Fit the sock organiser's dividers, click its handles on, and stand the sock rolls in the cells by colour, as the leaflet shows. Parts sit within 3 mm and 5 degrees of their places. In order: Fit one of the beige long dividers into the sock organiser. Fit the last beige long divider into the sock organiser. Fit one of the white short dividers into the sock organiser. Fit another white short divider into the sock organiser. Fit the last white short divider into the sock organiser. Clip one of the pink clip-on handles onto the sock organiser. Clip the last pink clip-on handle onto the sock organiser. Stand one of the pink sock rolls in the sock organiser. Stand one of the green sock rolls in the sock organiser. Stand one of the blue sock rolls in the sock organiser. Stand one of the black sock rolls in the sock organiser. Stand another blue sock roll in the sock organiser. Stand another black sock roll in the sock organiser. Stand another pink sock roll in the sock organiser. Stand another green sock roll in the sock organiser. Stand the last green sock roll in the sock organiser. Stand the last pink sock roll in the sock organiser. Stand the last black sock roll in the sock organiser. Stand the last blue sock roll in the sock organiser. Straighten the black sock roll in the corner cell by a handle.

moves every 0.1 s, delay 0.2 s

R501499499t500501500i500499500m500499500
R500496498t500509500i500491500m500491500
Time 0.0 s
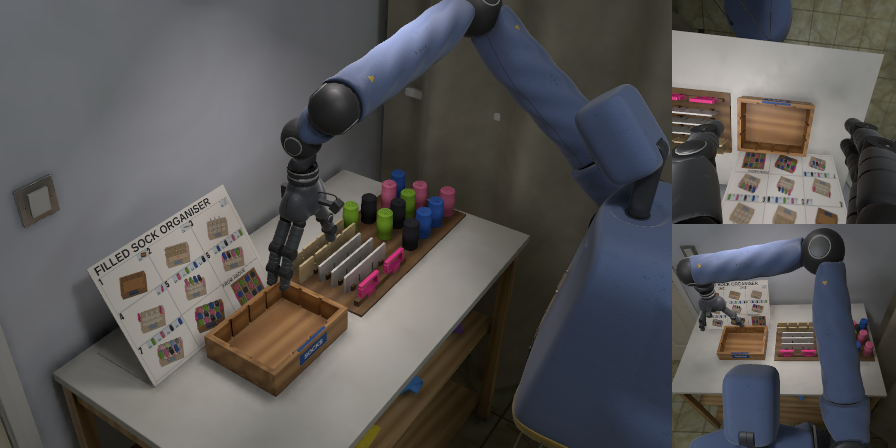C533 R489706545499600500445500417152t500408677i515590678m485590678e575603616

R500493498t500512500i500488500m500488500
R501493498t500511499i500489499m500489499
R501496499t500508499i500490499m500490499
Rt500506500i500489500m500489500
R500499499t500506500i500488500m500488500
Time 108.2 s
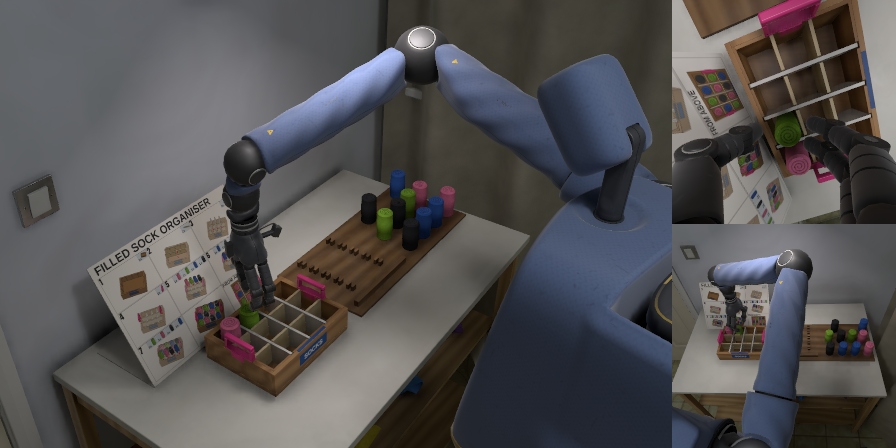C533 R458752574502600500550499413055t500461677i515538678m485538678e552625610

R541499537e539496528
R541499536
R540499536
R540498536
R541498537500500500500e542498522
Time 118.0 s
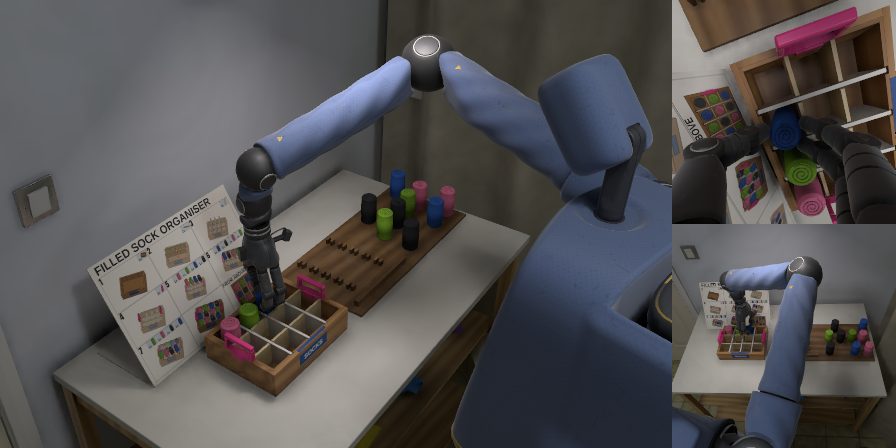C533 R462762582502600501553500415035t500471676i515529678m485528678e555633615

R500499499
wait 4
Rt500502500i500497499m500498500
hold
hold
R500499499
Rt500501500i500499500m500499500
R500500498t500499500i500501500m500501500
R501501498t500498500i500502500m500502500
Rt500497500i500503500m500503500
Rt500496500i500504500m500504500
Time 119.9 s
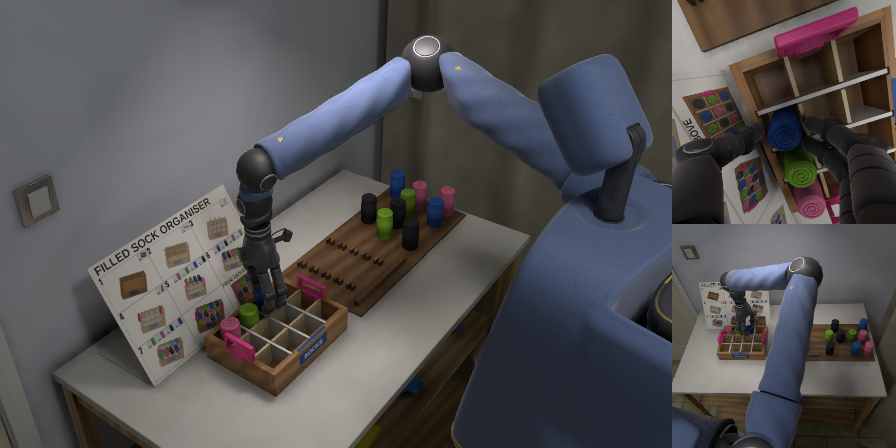C533 R462763582502600501553499415052t500462676i515536678m485537678e555633615

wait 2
R500497498
R500494498
R499488499
R500481499
R506476504
R515474511
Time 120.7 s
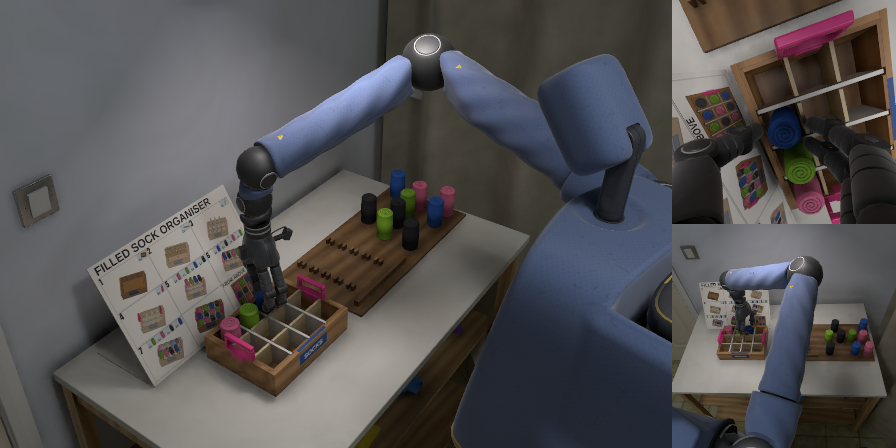C533 R462761582502600501553500415054t500461676i515538678m485538678e555632615

R527480521
R537488530e535490523
R543495535e541492526
R544498536e542496526
R543498534e543498525
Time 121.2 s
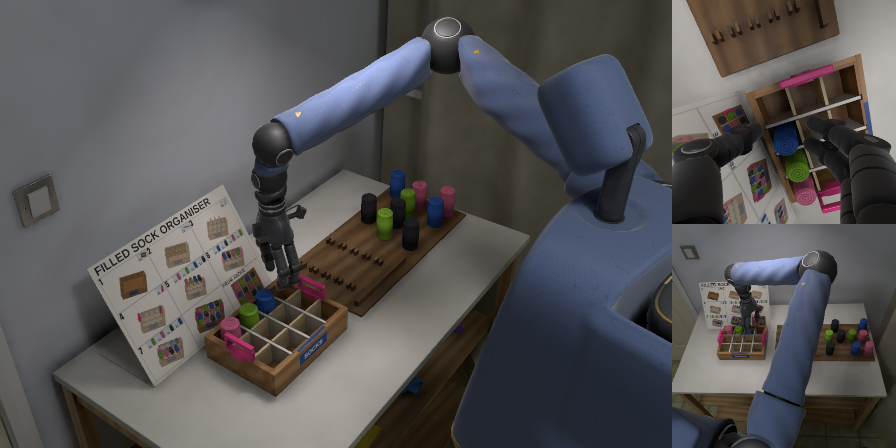C533 R475751592501600501553500415055t500461676i515538678m485538678e572623625

R544498534e544499524
R544499535e545499522
R544499535500501500500e545500520
R543498535e546500518
R544498535e546500516
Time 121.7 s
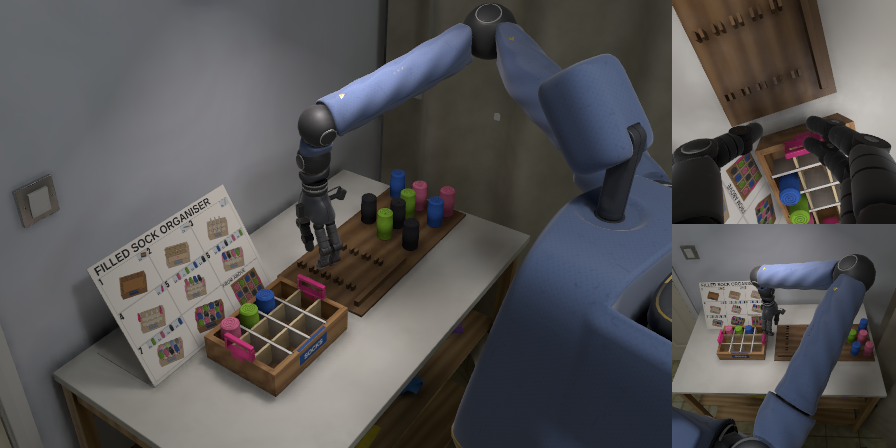C533 R495750610501600501553500415055t500461676i515538678m485538678e591622635

R543498535e547501515
R543499535e546502513
R543498535500500500500e546502511
R544499535e546502509
R544498535e546503508
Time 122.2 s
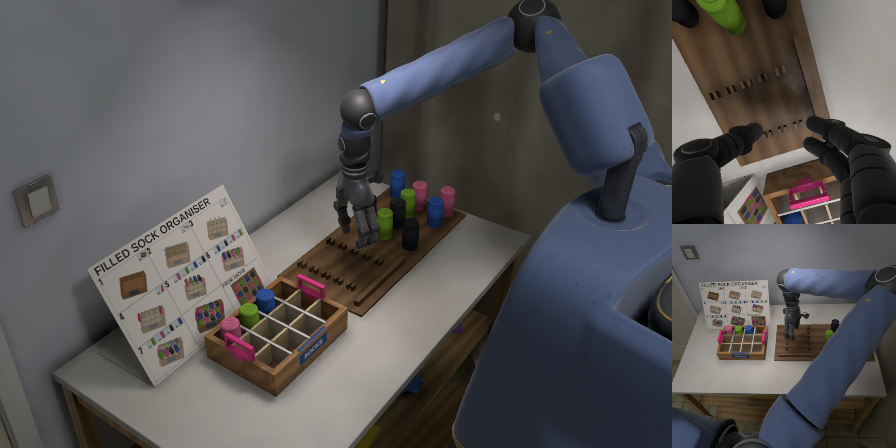C533 R518750629501600500552500415055t500461676i515538678m485538678e617621643

R543499535e544505506
R542499535e544505505
R543501534500500500500e543508504
R539503531e538509503
R532507526e532520505
